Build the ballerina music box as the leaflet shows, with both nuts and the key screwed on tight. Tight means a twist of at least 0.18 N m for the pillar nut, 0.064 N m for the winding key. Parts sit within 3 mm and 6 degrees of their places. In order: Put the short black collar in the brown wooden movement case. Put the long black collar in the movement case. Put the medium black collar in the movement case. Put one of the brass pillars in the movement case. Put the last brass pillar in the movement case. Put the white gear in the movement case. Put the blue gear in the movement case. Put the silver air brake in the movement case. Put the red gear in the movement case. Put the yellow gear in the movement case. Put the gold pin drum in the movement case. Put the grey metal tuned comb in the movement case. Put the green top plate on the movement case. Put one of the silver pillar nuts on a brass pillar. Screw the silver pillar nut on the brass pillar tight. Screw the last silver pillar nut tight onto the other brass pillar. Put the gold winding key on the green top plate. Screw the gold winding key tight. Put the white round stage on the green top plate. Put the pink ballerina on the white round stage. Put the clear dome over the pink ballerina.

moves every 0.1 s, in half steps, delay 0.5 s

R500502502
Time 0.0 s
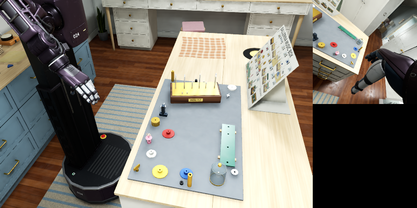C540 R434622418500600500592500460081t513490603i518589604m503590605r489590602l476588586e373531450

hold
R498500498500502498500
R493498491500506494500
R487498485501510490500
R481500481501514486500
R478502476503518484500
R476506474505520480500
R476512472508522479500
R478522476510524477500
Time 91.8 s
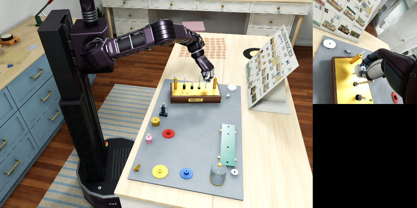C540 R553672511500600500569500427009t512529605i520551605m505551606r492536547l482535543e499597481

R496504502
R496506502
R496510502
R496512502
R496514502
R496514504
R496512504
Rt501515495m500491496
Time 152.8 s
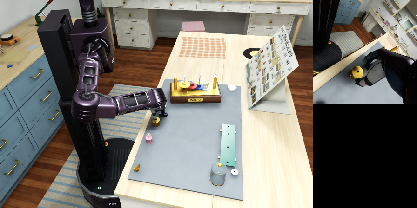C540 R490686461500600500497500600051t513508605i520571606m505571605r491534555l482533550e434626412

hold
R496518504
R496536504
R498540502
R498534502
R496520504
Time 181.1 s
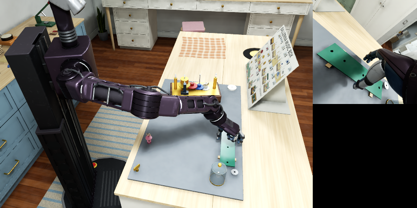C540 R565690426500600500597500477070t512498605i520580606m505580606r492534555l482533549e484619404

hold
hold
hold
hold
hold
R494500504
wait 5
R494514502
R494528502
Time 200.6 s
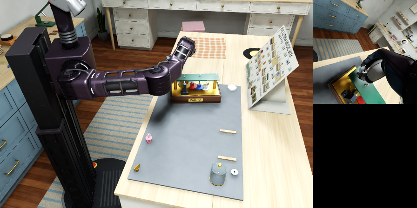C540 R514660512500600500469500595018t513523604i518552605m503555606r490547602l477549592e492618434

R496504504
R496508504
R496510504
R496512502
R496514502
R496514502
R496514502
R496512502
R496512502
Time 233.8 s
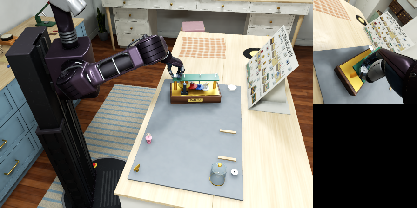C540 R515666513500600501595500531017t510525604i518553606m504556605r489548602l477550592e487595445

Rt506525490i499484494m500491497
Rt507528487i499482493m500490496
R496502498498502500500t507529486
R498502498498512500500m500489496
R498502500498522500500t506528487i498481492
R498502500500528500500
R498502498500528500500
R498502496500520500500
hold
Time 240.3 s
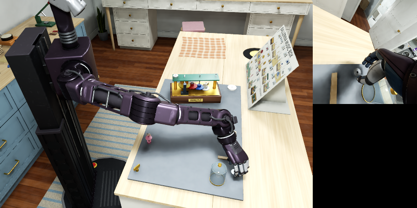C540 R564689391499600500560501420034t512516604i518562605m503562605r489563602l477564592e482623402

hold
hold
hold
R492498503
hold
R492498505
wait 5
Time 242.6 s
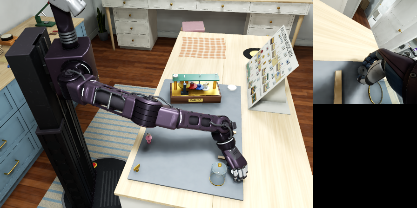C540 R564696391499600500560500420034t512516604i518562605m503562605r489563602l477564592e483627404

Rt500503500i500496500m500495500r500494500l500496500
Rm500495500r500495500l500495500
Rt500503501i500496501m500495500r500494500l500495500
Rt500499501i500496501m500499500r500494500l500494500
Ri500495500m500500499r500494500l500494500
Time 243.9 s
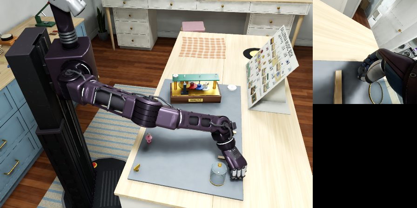C540 R564696391499600500560500420019t513522604i518555605m503553605r489547602l477550591e483627404

hold
R490480503
R490458503
R490432503
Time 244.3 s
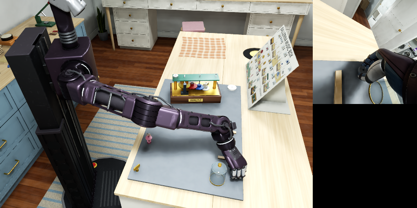C540 R564696391499600500560500420019t513523604i518554606m503553606r489547602l477550591e483627404

R490416503
R492414505
R492422505
R492440505
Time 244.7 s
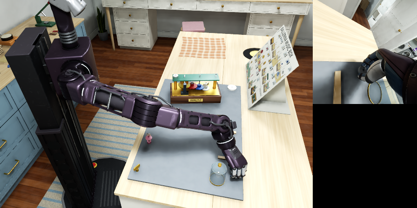C540 R564693391500600500560500420019t513522604i518554605m503553605r489547602l477550591e483625403

R492460503e511488519
R492480503e513500519
hold
R492500503
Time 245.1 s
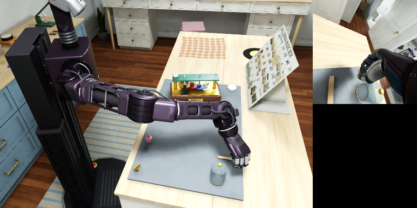C540 R564676391500600500560500420019t513522604i518554605m503553605r489547602l477550591e481617400

hold
hold
B501503500
B503510500
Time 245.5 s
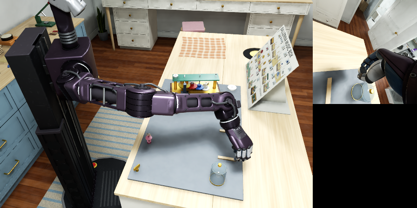C540 R564670391500600500560500420019t513522604i518554605m503553605r489547602l477550591e480613400

B507521501
B510533501
B513543501
B515550500
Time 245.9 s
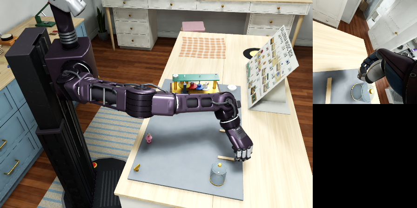C540 R564670391500600500560501420019t513522604i518554605m503553605r489547602l477550591e480613400

R492500505 B517555501
B519560501
B519561501
B518559501
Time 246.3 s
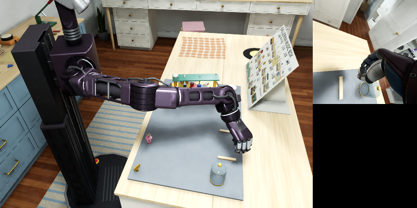C540 R567670406499600500560500420019t513522604i518554605m503553605r489547602l477550591e484613415

B517557501
B516553500
B514545500
B511537500
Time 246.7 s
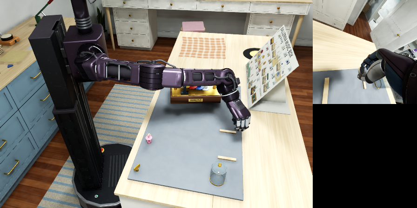C540 R574670434499600500561500421019t513522604i518554605m503553605r489547602l477550591e490614441

B508527501
B505516501
R494502498
hold
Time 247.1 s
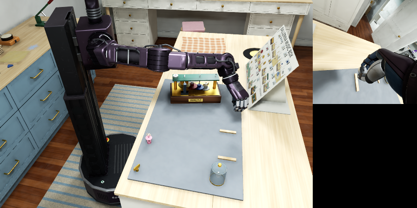C540 R579670458499600500561500421019t513522604i518554605m503553605r489547602l477550591e495614465

hold
R496498506
hold
Rt500510498i499494499m501495498
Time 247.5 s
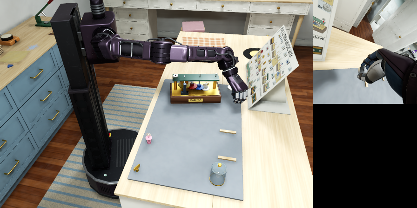C540 R580670466499600500561500421019t513522604i518554605m503553605r489547602l477550591e497614474

hold
hold
hold
hold
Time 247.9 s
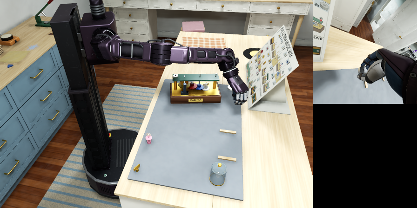C540 R581670465499600500561501421019t513522604i518554605m503553605r489547602l477550591e498614474

hold
hold
hold
R492478505
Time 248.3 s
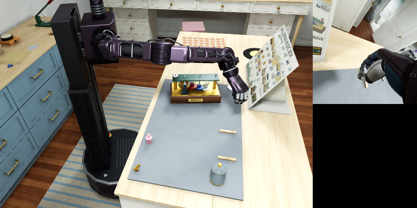C540 R581670466499600500561500421019t513522604i517554606m503553605r489547602l477550591e498614474

R491460509500498500500
R489462517500486500500
R486478523500472500500
R486488527500464500500
R484494531500462500500
R484496533500462500500
R483496535500462500500
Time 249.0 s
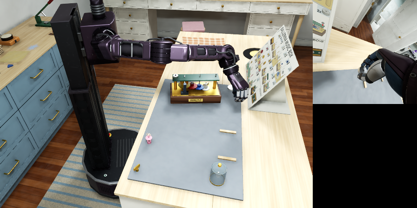C540 R581665467499600500562501422019t513522604i517554606m503553605r489547602l477550591e496612473

R483496535500462500500e489500487
R483496535500462500500e491498489
R483494535502462500500
R484496533502462500500
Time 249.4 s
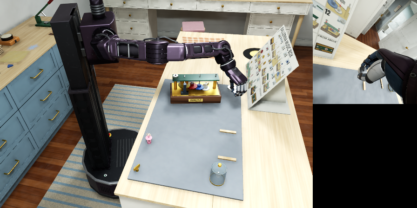C540 R579663472500600500580500440019t513522604i517554606m503553605r489547602l477550591e492610467

R484496533500462500500
R484496533500462500500
R485496535500462500500
R485496535500462500500
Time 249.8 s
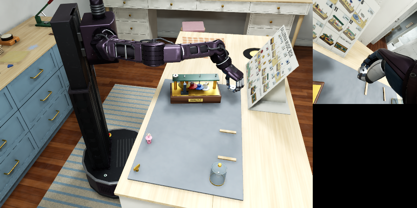C540 R576662479500600499593500464019t512522604i517554606m503553605r489547602l477550591e489609463

R484496533500462500500
R484494533502462500500
R484494533502462500500
R483496535500462500500e504506504
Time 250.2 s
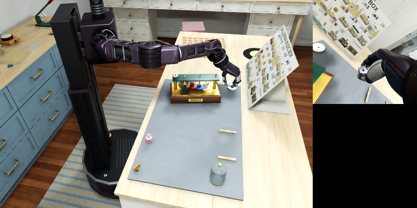C540 R574661485500600500600500491019t512522604i517554606m503553605r489547602l476550591e487611461

R483496535500462500500e506504506
R483496535500462500500
R485496533500462500500
R485496533500462500500
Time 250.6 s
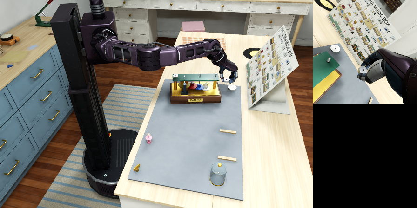C540 R572660491500600500598500519019t512522604i517554606m503553605r489547602l477550591e486612460

R483496535500462500500
R483496535500462500500
R483496535500462500500
R484494533500462500500
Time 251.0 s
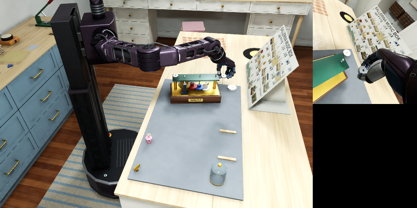C540 R569659498500600500589500545019t512522604i517554606m503553605r489547602l476550591e487613460

R486496531500464500500
R486500527500468500500
R489514519500480500500
R491524511500490500500
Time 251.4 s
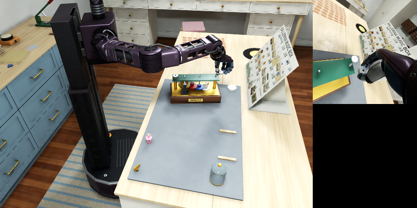C540 R567658505500600500573500568019t512522604i517554606m503553605r489547602l476550591e489615462

R496518506
R496508504
Re507496509
hold
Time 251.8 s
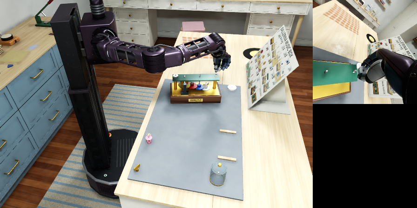C540 R565657510500600500555500584019t512522604i517554606m503553605r489547602l476550591e491617465

hold
hold
hold
hold
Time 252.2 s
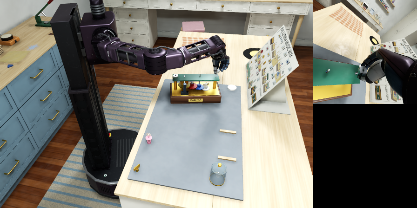C540 R565661511500600501553499585019t512522604i517554606m503553605r489547602l476550591e492617465

R494502502
hold
hold
R496500502
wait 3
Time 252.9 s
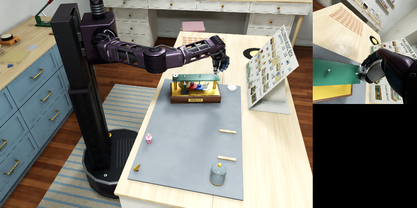C540 R565661511500600501553499585019t512522604i517554606m503553605r489547602l477550591e492617465

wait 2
R494500504
R492502503
R490506503
R492510501
R496512502
R496512502
R496512504
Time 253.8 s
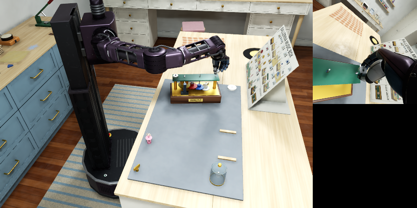C540 R564661511500600501553499585019t512522604i517554606m503553605r489547602l476550591e491617465

R496512504
R494512504
R494512502
R496512502
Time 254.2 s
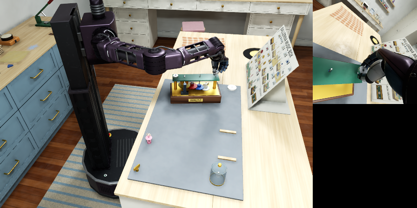C540 R564662511500600501553499585019t512522604i517554606m503553605r489547602l477550591e491618464

Ri500494498m500494497
R494500502t501512497i500493498m500493497
Rt501514496
hold
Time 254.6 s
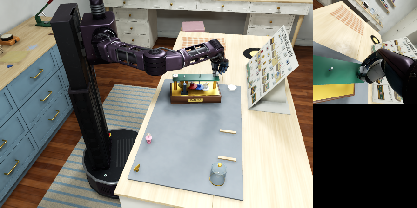C540 R564665511500600501553499585019t512522604i517554606m503553605r489547602l477550591e491619464

hold
Ri500492497
hold
hold
hold
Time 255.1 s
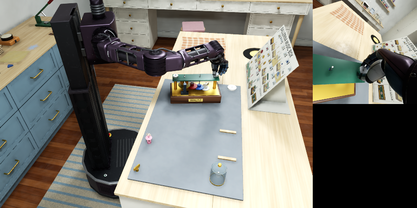C540 R564666511500600501553499585018t512523604i518554605m503553605r489547602l477550591e491620464

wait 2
Rt501509498i499495499m501495498
Rt500502500i500499500m500499500
R496500504t500498500i500501500m500501500r500502500l500502500
R498500506t500496500i500503500m500503500r500504500l500504500
R495500518t500495500i500505500m500506500r500508500l500507500
R492500527m500506500r500509500l499511500
R494500532t501499500r500508500l500509500
R498500530r500506500
R506502527t501503499
R514502521t500506499
